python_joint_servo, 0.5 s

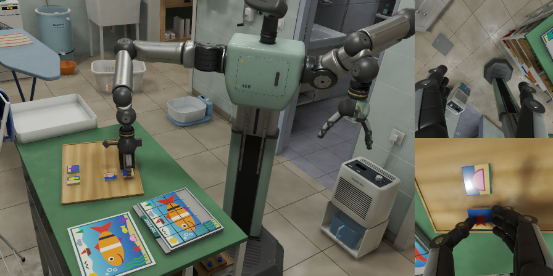R joints 94 91 -115 115 -65 -8 -96, 375 -478 39, 10 4 -99, -88 -46 -11, 33, tips 0 -27 145, 23 23 146, 0 23 147, -23 23 147. L joints -20 139 37 113 -75 44 -126, 454 304 381, 0 0 -100, 0 -100 0, 126, tips 0 76 145, 23 -74 147, 0 -74 147, -23 -74 147. Torso joints 818. Base. Camera 1637 46 1003, -85 -14 -51, -20 98 7
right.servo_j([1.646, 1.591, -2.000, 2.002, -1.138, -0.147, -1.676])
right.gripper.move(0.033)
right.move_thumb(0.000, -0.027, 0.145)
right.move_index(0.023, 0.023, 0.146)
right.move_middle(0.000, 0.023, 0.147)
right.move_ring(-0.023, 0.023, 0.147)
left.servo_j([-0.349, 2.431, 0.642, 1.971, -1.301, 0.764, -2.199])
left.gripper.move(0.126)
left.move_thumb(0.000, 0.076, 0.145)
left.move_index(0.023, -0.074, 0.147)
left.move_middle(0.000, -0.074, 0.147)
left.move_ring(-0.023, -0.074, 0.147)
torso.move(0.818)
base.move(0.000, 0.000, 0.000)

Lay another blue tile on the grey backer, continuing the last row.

right.servo_j([1.775, 1.359, -2.041, 2.061, -1.236, -0.086, -1.441])
right.gripper.move(0.018)
right.move_thumb(0.000, -0.012, 0.141)
right.move_index(0.023, 0.017, 0.145)
right.move_middle(0.000, 0.017, 0.145)
right.move_ring(-0.023, 0.017, 0.145)
left.servo_j([-0.352, 2.430, 0.644, 1.968, -1.304, 0.764, -2.201])
